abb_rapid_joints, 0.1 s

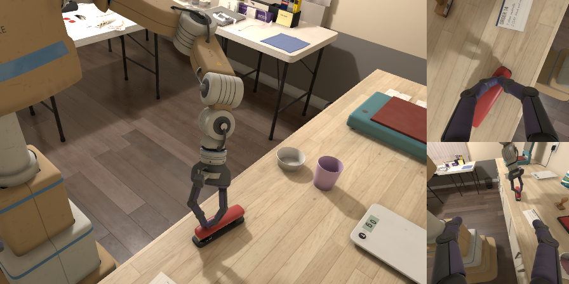R joints 33 51 -26 115 -67 18 148, 341 -141 252, 5 89 -46, 99 -11 -12, 126, tips 0 -74 146, 0 74 147. L joints 68 35 -85 69 -52 -5 141, 511 225 61, 27 -34 -90, -90 -42 -11, 0, tips 0 6 145, 0 -5 146. Torso joints 683. Camera 836 -174 701, -50 61 -62, 74 67 7
T_ROB_R: MoveAbsJ [32.6,51.2,-26.4,114.8,-67.2,17.9,147.5], vmax, fine, tool0;
T_ROB_R: g_MoveTo 126.1;
T_ROB_R: Set_thumb [0.0,-74.4,146.1];
T_ROB_R: Set_index [0.0,73.6,146.7];
T_ROB_L: MoveAbsJ [67.8,34.6,-85.1,69.2,-51.8,-4.7,141.3], vmax, fine, tool0;
T_ROB_L: g_MoveTo 0.0;
T_ROB_L: Set_thumb [0.0,6.2,145.1];
T_ROB_L: Set_index [0.0,-5.4,146.2];
Set_torso [682.6];

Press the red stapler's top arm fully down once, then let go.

T_ROB_R: MoveAbsJ [32.7,51.2,-26.4,114.7,-67.3,17.9,147.5], vmax, fine, tool0;
T_ROB_L: MoveAbsJ [67.1,34.1,-85.3,68.1,-51.0,-4.7,140.6], vmax, fine, tool0;
T_ROB_L: g_MoveTo 0.4;
T_ROB_L: Set_thumb [0.0,1.2,142.1];
T_ROB_L: Set_index [0.0,3.6,141.7];
